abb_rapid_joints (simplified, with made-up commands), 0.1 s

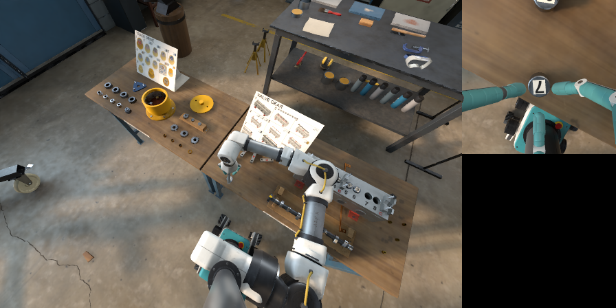R joints 96 -1 -96 93 -89 84 9, 377 185 77, 0 0 -100, -10 -99 0, 37, tips 0 -25 199, 22 12 199, -22 13 200. Torso joints 308. Base. Camera 93 26 1013, 39 21 -90, 46 -89 0
MoveAbsJ [95.8,-0.6,-95.9,92.7,-88.7,83.9,8.9], v10, fine, tool0;
g_MoveTo 37.1;
Set_thumb [0.0,-24.9,199.4];
Set_index [21.8,12.2,199.4];
Set_middle [-21.5,12.7,199.6];
Set_torso [308.1];
Set_base [0.0,0.0,0.0];

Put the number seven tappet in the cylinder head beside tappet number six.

MoveAbsJ [95.1,-0.8,-96.5,92.4,-89.4,83.4,8.9], v30, fine, tool0;
g_MoveTo 39.3;
Set_thumb [0.0,-26.9,199.4];
Set_index [22.8,13.2,199.4];
Set_middle [-23.5,13.7,199.6];
